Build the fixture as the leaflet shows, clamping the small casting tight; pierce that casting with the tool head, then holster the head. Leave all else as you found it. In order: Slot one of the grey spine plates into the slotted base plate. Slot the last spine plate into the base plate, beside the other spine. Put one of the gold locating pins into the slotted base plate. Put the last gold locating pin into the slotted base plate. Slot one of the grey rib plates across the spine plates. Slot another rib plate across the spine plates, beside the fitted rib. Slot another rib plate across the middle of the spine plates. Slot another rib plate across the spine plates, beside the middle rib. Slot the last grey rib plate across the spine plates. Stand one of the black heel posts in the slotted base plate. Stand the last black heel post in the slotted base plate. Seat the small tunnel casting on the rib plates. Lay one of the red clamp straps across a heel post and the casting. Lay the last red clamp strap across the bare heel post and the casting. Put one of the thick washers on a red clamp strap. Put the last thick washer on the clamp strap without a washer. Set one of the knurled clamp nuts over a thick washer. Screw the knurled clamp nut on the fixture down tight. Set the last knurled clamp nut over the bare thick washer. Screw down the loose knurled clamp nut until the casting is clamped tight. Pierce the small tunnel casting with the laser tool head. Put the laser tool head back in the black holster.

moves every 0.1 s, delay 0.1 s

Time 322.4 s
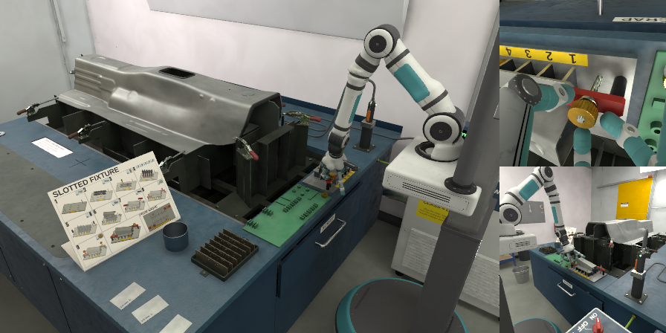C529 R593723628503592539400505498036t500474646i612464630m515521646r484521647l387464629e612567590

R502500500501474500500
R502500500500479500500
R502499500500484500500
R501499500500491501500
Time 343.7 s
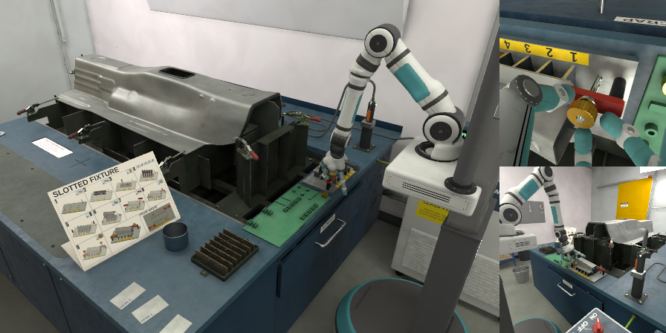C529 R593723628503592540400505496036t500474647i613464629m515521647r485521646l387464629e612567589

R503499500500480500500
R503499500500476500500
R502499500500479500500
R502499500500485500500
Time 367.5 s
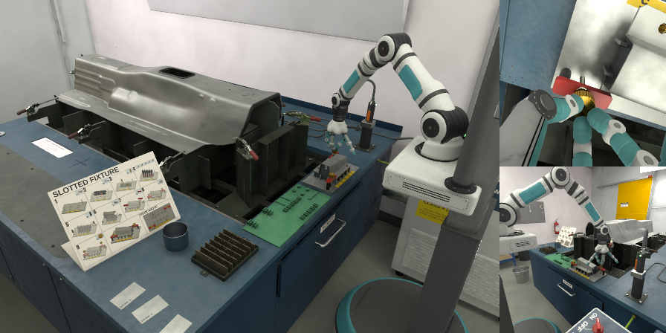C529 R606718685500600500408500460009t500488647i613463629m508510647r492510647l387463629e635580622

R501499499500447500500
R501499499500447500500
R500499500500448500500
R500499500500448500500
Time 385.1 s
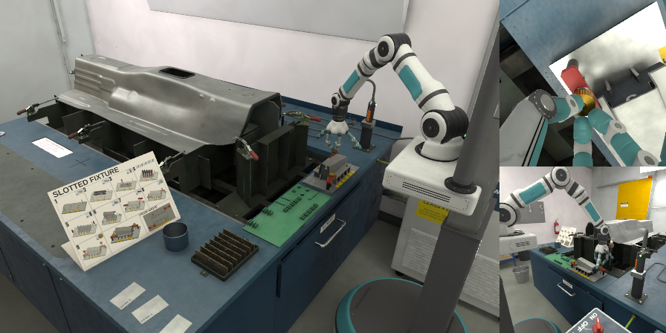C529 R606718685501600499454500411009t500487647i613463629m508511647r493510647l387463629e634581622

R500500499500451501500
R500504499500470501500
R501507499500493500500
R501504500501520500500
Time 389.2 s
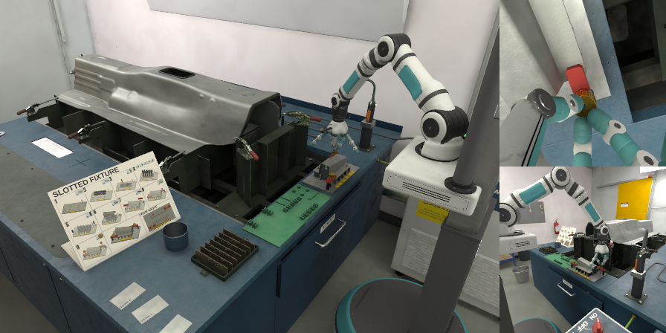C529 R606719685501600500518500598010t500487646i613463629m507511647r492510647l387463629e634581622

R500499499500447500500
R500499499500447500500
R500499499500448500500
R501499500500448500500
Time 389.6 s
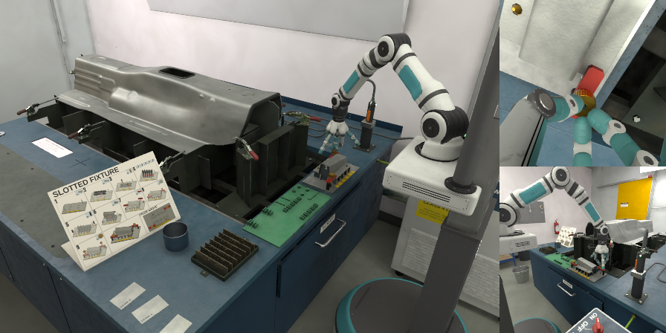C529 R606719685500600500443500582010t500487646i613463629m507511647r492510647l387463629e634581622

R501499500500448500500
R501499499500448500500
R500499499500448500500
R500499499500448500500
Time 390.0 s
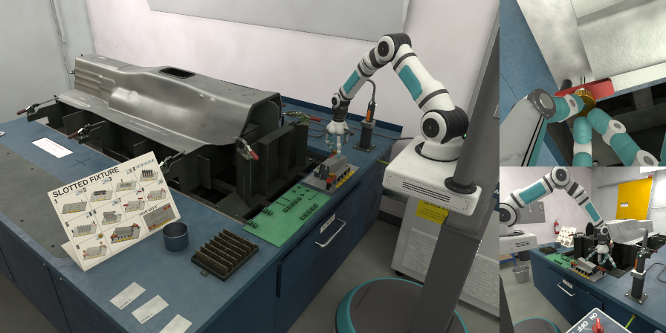C529 R606719685500600500404500527010t500487646i613463629m507511647r492510647l387463629e634581622

R500500499500448500500
R501500499500447500500
R501499500500447500500
R501499500500448500500
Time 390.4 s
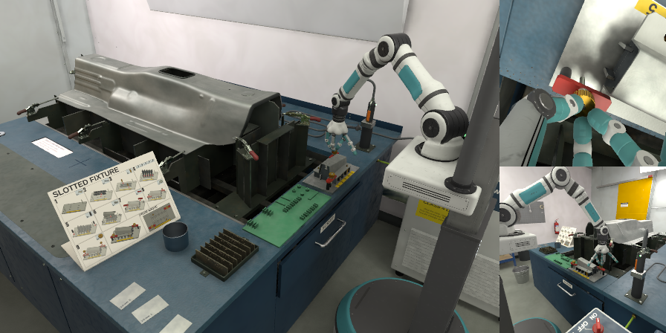C529 R606719685500600500418500443010t500487646i613463629m507511647r492510647l387463629e634581622

R501499499500448500500
R501499499500448500500
R500499499500448500500
R500500499500451500500
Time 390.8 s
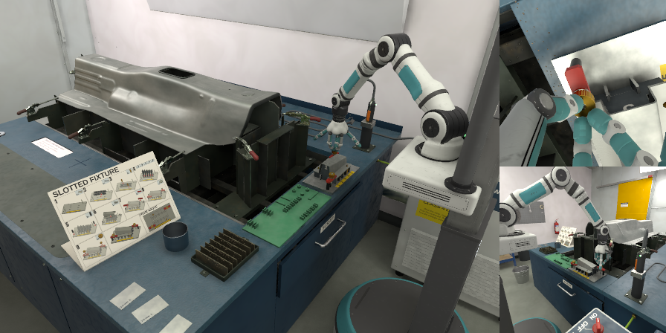C529 R607719685500600500473500404010t500487646i613463629m507511647r492510647l387463629e634581622

R500503499500469500500
R501506499500493500500
R501505499500521500500
R501504499500542500500
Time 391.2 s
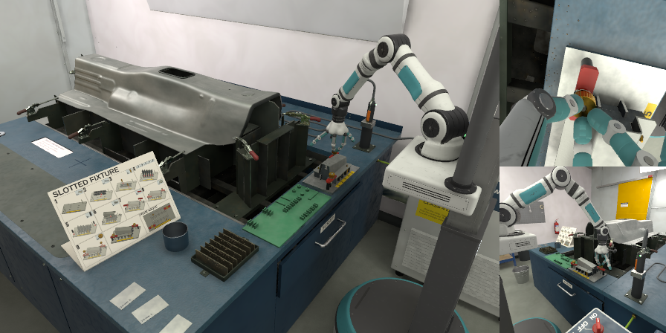C529 R606720685501600500518500402009t500487646i613463629m507510647r492510647l387463629e634581622

R501504499500551500500
R501504499500553500500
R501504499500554500500
R501504499500554500500
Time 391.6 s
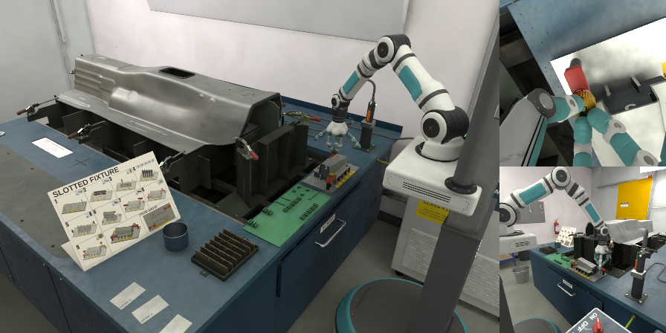C529 R606720685500600500444500417009t500487646i613463629m508510646r493510646l387463629e634582623

R501504499500554500500
R502504499500554500500t500500501
R502504499500554500500
R501504498500554500500
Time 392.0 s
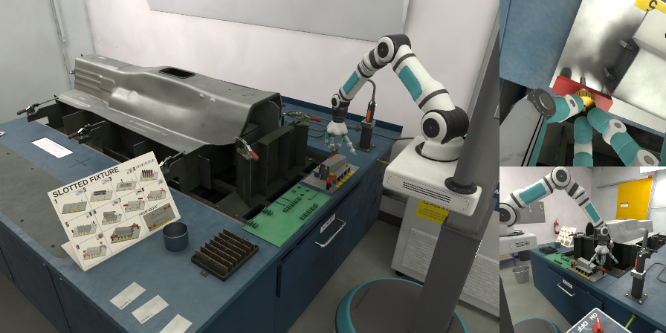C529 R606720685500600500402500482009t500488646i613463629m508510646r493510646l387463629e634582623

R501504498500553500500
R501504498500553500500m498501500
R501504498500554500500
R500504498500554500500
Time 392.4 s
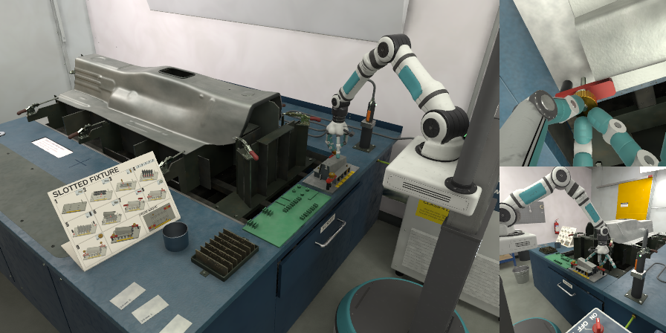C529 R607720685500600500418500557008t500488647i613463629m508510646r493510646l387463629e634582622

R500504498500554500500t500498501
R500503498500553501500m498502501
R501503498500553501500
R501503498500554500500t500497501m499502501
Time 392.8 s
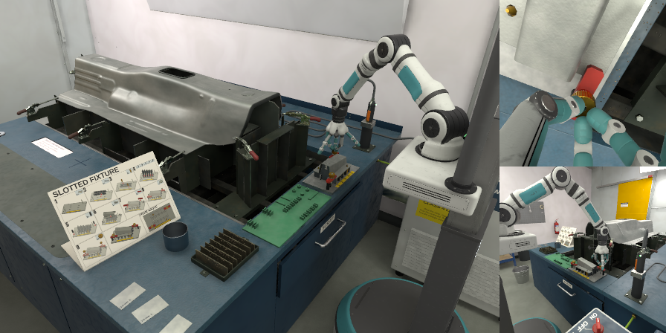C529 R606720685500600500482500598007t500489646i613463629m507509646r493510646l387463629e634582622

R501503498500554500500
R501503498500554500500t500496501
R502503498500554500500
R502503498500553500500m498504501
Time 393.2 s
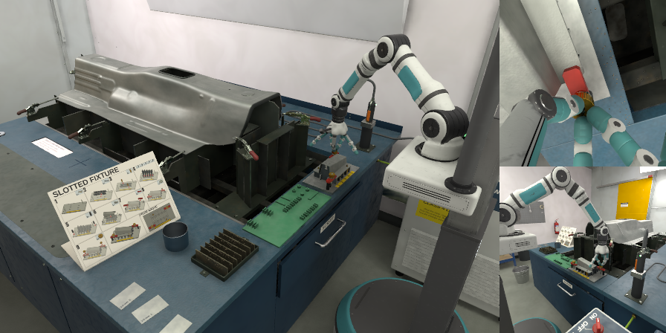C529 R606720685500600500557500582008t500488646i613463629m508508646r493510646l387463629e634582622

R502503498500553500500t500499501m498505501
R502503498500550500500t500501500r498500501
R502503497500532500500t500502499
R502503497499513500500m498505501r497500501
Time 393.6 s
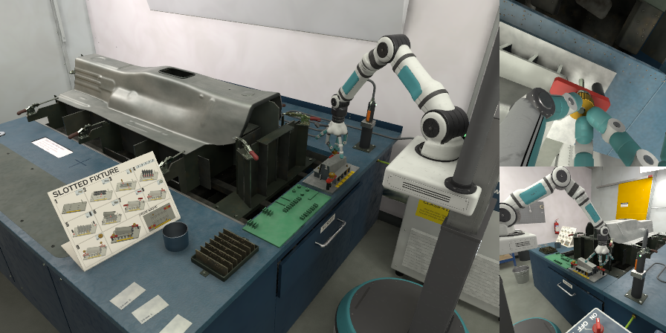C529 R606720686501600501597499524009t500486647i613463629m508508646r494510646l387463629e634582622

hold
Rr496500501
R501502497t500501500m499504501
R501499497m499502501r496500502
R501496497500497500500t500498500m501503501r494502502
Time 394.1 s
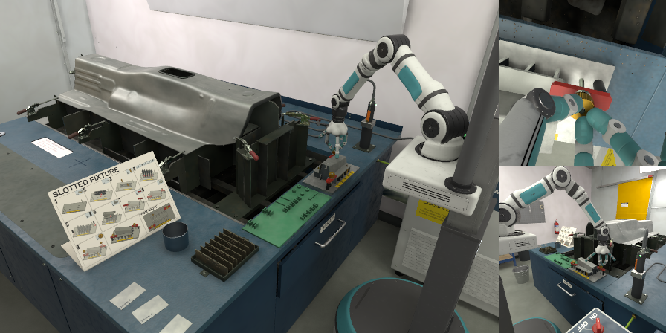C529 R606720686501600500598499519009t500487647i613463629m508509646r493510646l387463629e634582622

R501496498500479501500t500494500m504505500r494506501
R501497499500459501500t500491500m506507500r495508500
R501499500500450500500t500489500m507509500r496509499
R501499500500448500500
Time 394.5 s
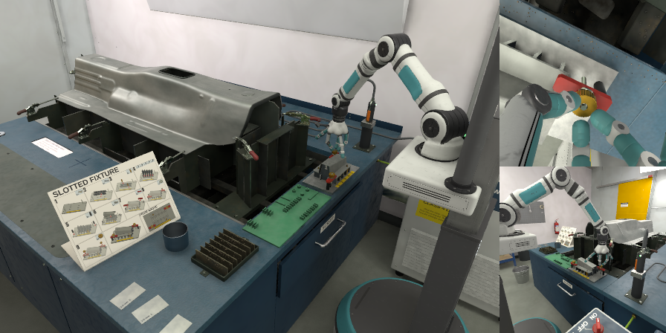C529 R606719685500600500587500549020t500482647i613463629m510514646r488514647l387463629e634581622

R500499499500448500500r498504500
R500499499500448500500
R500499499500448500500
R501499500500448500500
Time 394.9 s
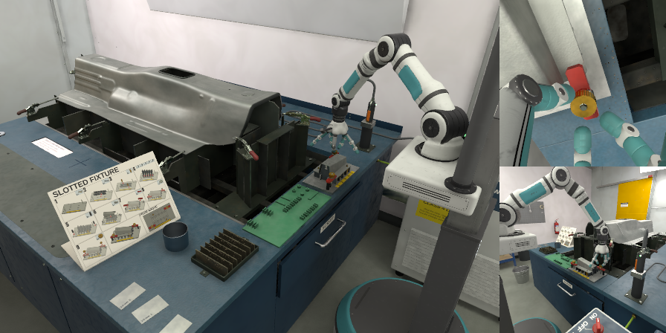C529 R606719685500600500528500596035t500474646i613463629m515521646r485521647l387463629e634581622

R501499500500448500500
R501499499500448500500
R500500499500449500500
R500499499500449500500
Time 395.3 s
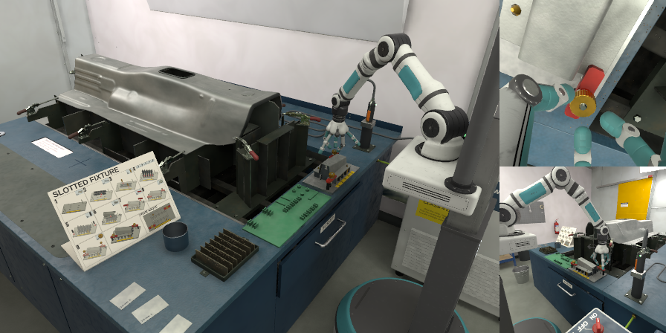C529 R607719685500600500452500588036t500474647i613463629m515521646r485521647l387463629e634581622

R500499499500448500500
R501499499500448500500
R501499500500448500500
R501499500500448500500
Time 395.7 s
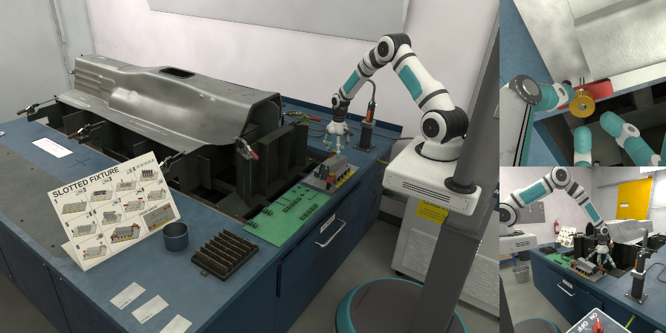C529 R606719685500600500404500529036t500474647i613463629m515521646r485521647l387463629e634581622

R500499499500448500500
R500499499500448500500
R501499499500448500500
R501499499500448500500
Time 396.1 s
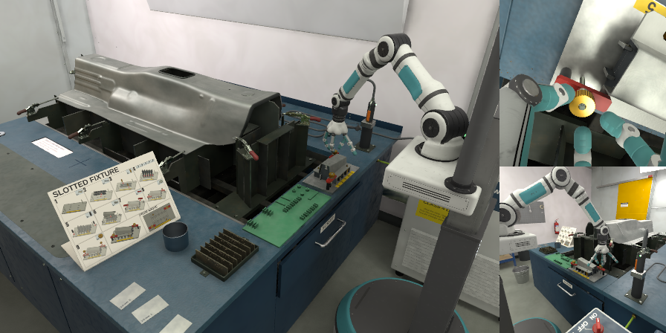C529 R606719685500600500417500445036t500474647i613463629m515521646r485521647l387463629e634581622

R501499499500449500500
R500499499500452500500
R500499499500470500500
R501500499500489500500
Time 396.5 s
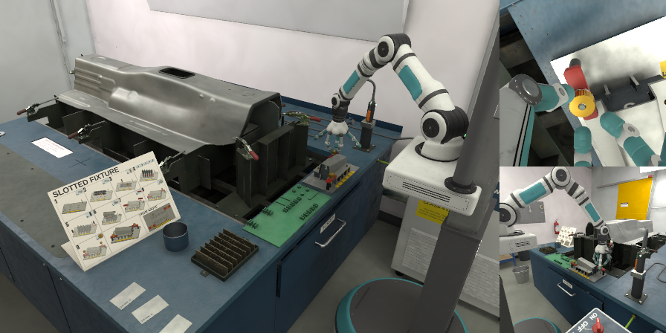C529 R606719685500600500473500404036t500474647i613463629m515521646r485521647l387464629e634581622

hold
hold
R500498500498496501500
R500497500495492501500
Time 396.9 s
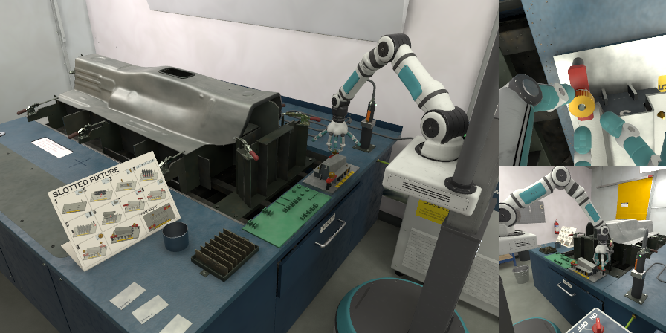C529 R607719685501600500477500403036t500474647i613463629m515521646r485521647l387463629e634581622

R501499501493490501500
R501502501493490501500
R501506500496493501500
R500508499
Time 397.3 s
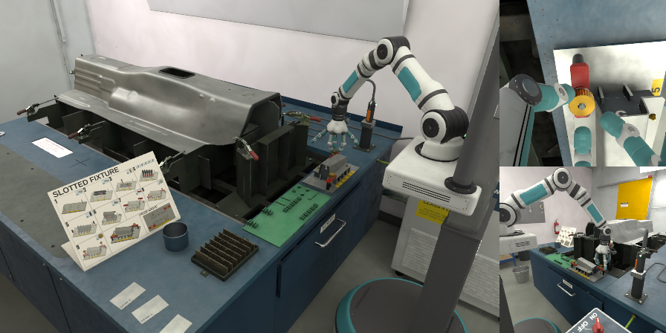C529 R606719685500599490492490401036t500474647i613463629m515521646r485521647l387463629e635585625

R500508499500499500500
R500507499500499500500
R501504499
Rt500502500m499499500r501499500
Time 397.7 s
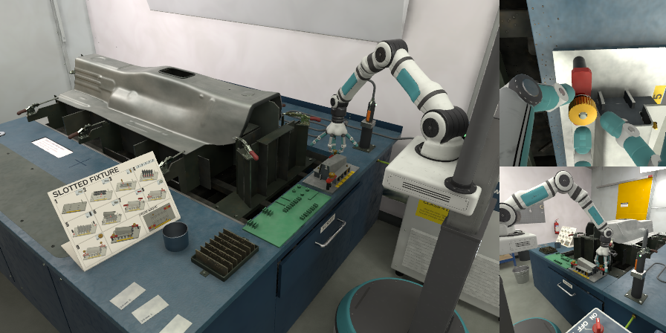C529 R606723685500599489494489401036t500474647i613463629m515521646r485521647l387463629e634588626

Rt500505500m497496500r503496500
hold
Rt500505500m497496500r503496500
Rt500505500m497496500r503496500
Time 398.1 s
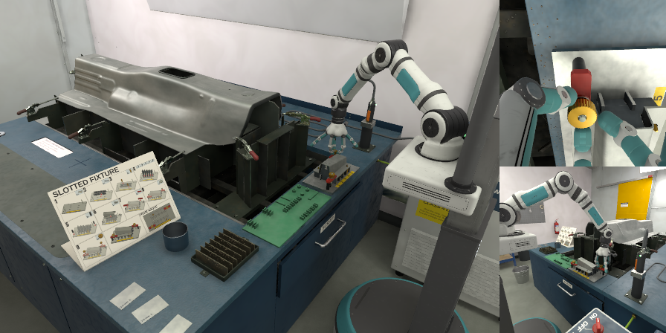C529 R607723685500599489494489401029t500478647i613463629m513518647r487518647l387463629e634587626

Rt500505500m497496500r502498500
Rt500499500m497496500r500500499
Rt500507496i499500501m496495497r505493496l501500501
Rt500519488i496501504m490487490r511484490l504501504
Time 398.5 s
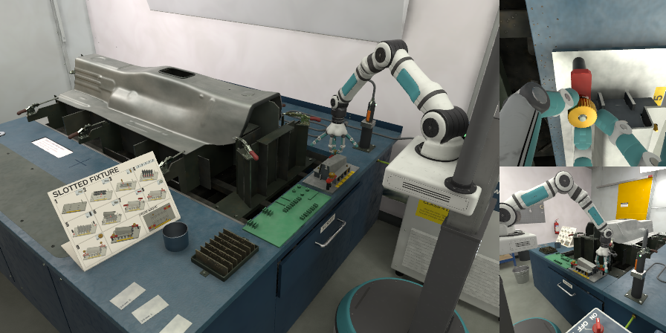C529 R607723685500599489494489401024t500480647i613463629m511515648r488517647l387463629e634587626

Rt500524485i494502505m488484487r514481487l506502505
Ri494502505l506502505
Ri494502505m488484488l506502505
R500499499500501500500t500524485i494502505m488483487r514481486l506502505
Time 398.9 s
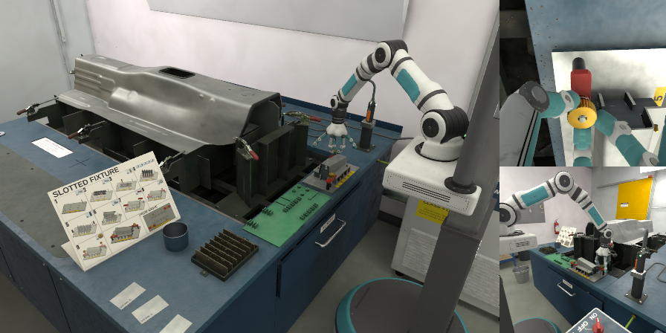C529 R607723685500599489494489401020t500482646i607465634m510514646r488515646l393465634e634587626

R500499499500507500500t500527482i494502504m486481485r516479484l506502505
R500499499500513500500t500528480i494502504m485479483r517478482l506502504
R501499499500519500500t500529479i494502504m483478482r517477482l505502503
R501498499500523500500i493502504l504501502
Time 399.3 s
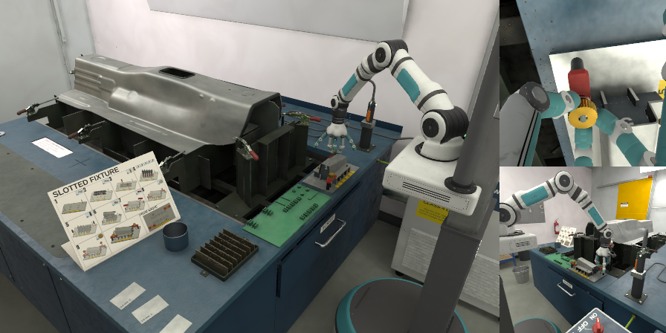C529 R606723685498599490481490402020t500482646i600468639m512513646r490516646l401468640e634587626

R501498499500522500500i493502504m481480481r514476482l505502503
R501499499500517500500m480480481l505502503
R501498499500510500500i495502502l505502503
R501498499
